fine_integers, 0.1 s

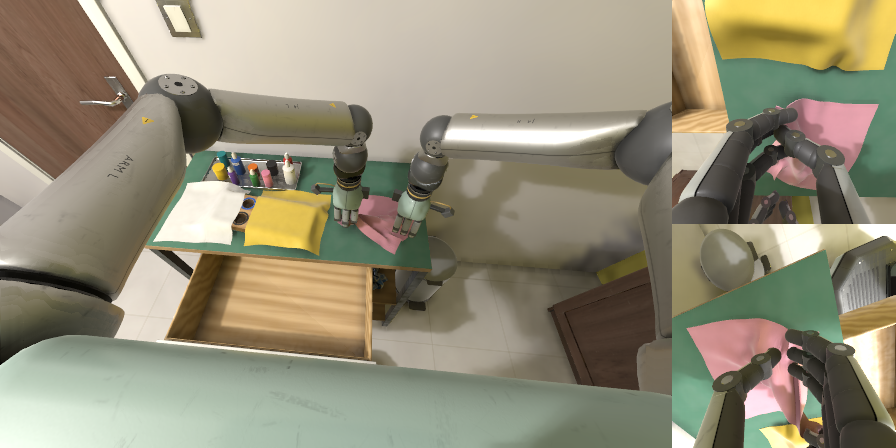R 548 -159 873, -1 0 -100, -96 29 1, 6, tips 0 -12 145, 23 11 147, 0 11 147, -23 11 147. L 560 12 881, -1 -1 -100, 100 -7 -1, 0, tips 0 -2 141, 23 5 141, 0 -16 149, -23 6 141. Base. Head 5 56. Camera 127 5 1490, 55 5 -83, 9 -100 0
54810,-15930,87337,18657,-25144,-77,560,0,-1230,14508,2303,1068,14651,0,1100,14689,-2303,1058,14673,55954,1157,88141,-22988,-21393,181,0,0,-229,14052,2303,497,14146,0,-1594,14881,-2303,603,14105,0,0,0,884,9768

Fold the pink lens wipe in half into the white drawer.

54898,-15454,86965,17768,-25785,-107,907,0,-1414,14491,2303,1260,14648,0,1287,14681,-2303,1243,14676,55862,1065,87931,-22986,-21393,183,0,0,-1611,13157,2303,513,14146,0,712,13971,-2303,658,14072,5,10,-2,879,9767
